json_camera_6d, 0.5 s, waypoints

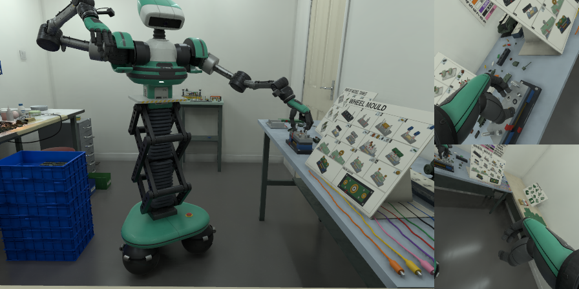R -430 -346 1098, -1 97 25, 73 18 -65, 24, tips 15 27 125, 23 66 126, 6 67 125, -10 40 66, -21 39 59. L 375 -71 1304, 4 96 29, -87 -11 49, 33, tips 14 -24 124, 24 -73 125, 6 -71 125, -10 -42 59, -22 -40 53. Base. Camera 1164, 2 -97 -26
{"right": {"position": [-0.430, -0.346, 1.098], "rotation": [0.678, -0.180, 0.713, 0.735, 0.180, -0.654], "gripper": 0.024, "thumb": [0.015, 0.027, 0.125], "index": [0.023, 0.066, 0.126], "middle": [0.006, 0.067, 0.125], "ring": [-0.010, 0.040, 0.066], "little": [-0.021, 0.039, 0.059]}, "left": {"position": [0.375, -0.071, 1.304], "rotation": [-0.499, 0.267, -0.825, -0.866, -0.114, 0.487], "gripper": 0.033, "thumb": [0.014, -0.024, 0.124], "index": [0.024, -0.073, 0.125], "middle": [0.006, -0.071, 0.125], "ring": [-0.010, -0.042, 0.059], "little": [-0.022, -0.040, 0.053]}, "base": [0.000, 0.000, 0.000]}

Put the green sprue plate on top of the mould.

{"right": {"position": [-0.431, -0.346, 1.098], "rotation": [0.678, -0.180, 0.713, 0.735, 0.180, -0.654], "gripper": 0.024, "thumb": [0.015, 0.027, 0.125], "index": [0.023, 0.066, 0.126], "middle": [0.006, 0.066, 0.125], "ring": [-0.010, 0.040, 0.066], "little": [-0.021, 0.039, 0.059]}, "left": {"position": [0.354, -0.132, 1.438], "rotation": [-0.862, 0.152, -0.484, -0.507, -0.202, 0.838], "gripper": 0.070, "thumb": [0.015, -0.004, 0.125], "index": [0.024, -0.089, 0.125], "middle": [0.006, -0.089, 0.125], "ring": [-0.010, -0.041, 0.065], "little": [-0.022, -0.039, 0.059]}, "base": [0.000, 0.000, 0.000]}
